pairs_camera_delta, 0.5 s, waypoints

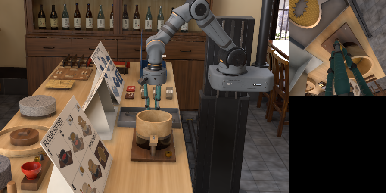R 40 68 1832, -2 95 32, 100 1 4, 34. Base. Camera 772, 2 -95 -32

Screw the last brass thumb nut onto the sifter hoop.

position x=+5 y=-55 z=-30 rotation rx=+0.4 ry=-18.2 rz=-6.0 grip=+6 | base forward=+0 left=+0 turn_left=+0.0
